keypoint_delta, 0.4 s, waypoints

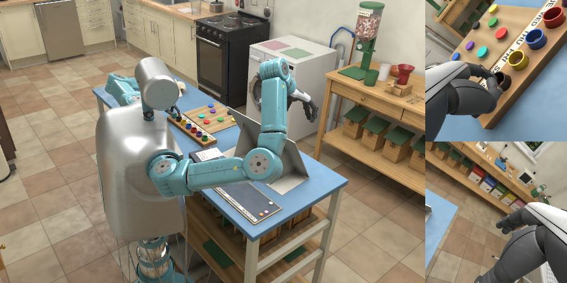R 270 602 1053, 0 100 0, 94 0 35, 96, tips 15 -12 123, 21 106 124, 4 106 125. L -259 1034 1855, -9 100 -4, -90 -10 -43, 0, tips 33 -78 94, 29 -110 121, 6 -40 64. Base. Camera 1090, 0 55 84, 100 0 0

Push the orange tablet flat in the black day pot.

R500500500 L502510499492499497492500497t500500500i500500500m500500500 B500500500
